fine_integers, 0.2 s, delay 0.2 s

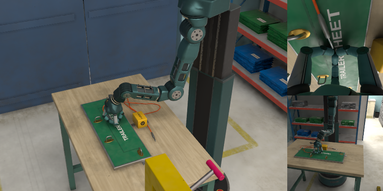R 423 -214 842, 0 0 -100, -51 86 0, 6, tips 0 -12 137, 11 6 137, -8 4 135. Base. Camera 1452 1102 2148, -57 -60 -56, -73 69 0
42271,-21430,84171,-8232,30316,-35,576,0,-1232,13663,1060,612,13681,-778,449,13462,0,0,0

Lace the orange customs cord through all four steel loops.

42214,-22716,85638,-6425,30897,-596,2804,0,-2232,13663,1960,1112,13680,-1878,1049,13562,2,0,-2
